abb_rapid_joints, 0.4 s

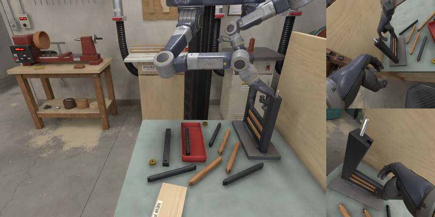R joints 52 58 -89 97 69 -59 -19, 473 -100 176, 0 0 -100, 50 86 0, 36, tips 15 21 125, 24 72 125, 7 72 126, -10 41 60, -22 40 54. L joints -15 106 -115 132 65 -92 149, 254 3 247, -1 0 -100, -100 0 1, 33, tips 15 -23 124, 23 -71 125, 6 -70 125, -10 -41 66, -22 -39 59. Torso joints 691. Base. Camera 973 -790 578, -80 37 -47, 44 90 -3
T_ROB_R: MoveAbsJ [51.7,58.0,-89.1,96.8,69.3,-59.1,-18.9], vmax, fine, tool0;
T_ROB_R: g_MoveTo 35.5;
T_ROB_R: Set_thumb [14.7,21.3,124.6];
T_ROB_R: Set_index [23.6,71.6,125.5];
T_ROB_R: Set_middle [7.2,72.0,125.6];
T_ROB_R: Set_ring [-9.8,41.1,60.1];
T_ROB_R: Set_little [-21.8,40.0,53.9];
T_ROB_L: MoveAbsJ [-14.5,105.7,-115.4,131.7,64.8,-92.0,149.1], vmax, fine, tool0;
T_ROB_L: g_MoveTo 33.1;
T_ROB_L: Set_thumb [14.9,-22.5,124.1];
T_ROB_L: Set_index [23.4,-70.8,125.4];
T_ROB_L: Set_middle [6.3,-70.5,125.3];
T_ROB_L: Set_ring [-9.6,-40.5,66.1];
T_ROB_L: Set_little [-21.8,-39.5,59.1];
Set_torso [690.6];
Set_base [0.0,0.0,0.0];

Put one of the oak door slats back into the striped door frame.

T_ROB_R: MoveAbsJ [67.0,54.2,-96.1,99.8,65.7,-55.6,-20.5], vmax, fine, tool0;
T_ROB_R: g_MoveTo 36.5;
T_ROB_R: Set_thumb [14.8,20.5,124.6];
T_ROB_R: Set_index [23.5,72.4,125.4];
T_ROB_R: Set_middle [6.3,72.4,125.7];
T_ROB_R: Set_ring [-9.7,39.9,65.0];
T_ROB_R: Set_little [-21.6,38.7,59.3];
T_ROB_L: MoveAbsJ [-14.4,105.7,-115.5,131.7,64.7,-91.9,149.1], vmax, fine, tool0;
T_ROB_L: g_MoveTo 33.6;
T_ROB_L: Set_thumb [15.0,-22.6,124.1];
T_ROB_L: Set_index [23.3,-70.7,125.4];
T_ROB_L: Set_middle [6.3,-70.4,125.3];
T_ROB_L: Set_ring [-9.7,-40.6,65.5];
T_ROB_L: Set_little [-21.6,-39.5,59.1];
Set_base [0.1,0.1,0.0];
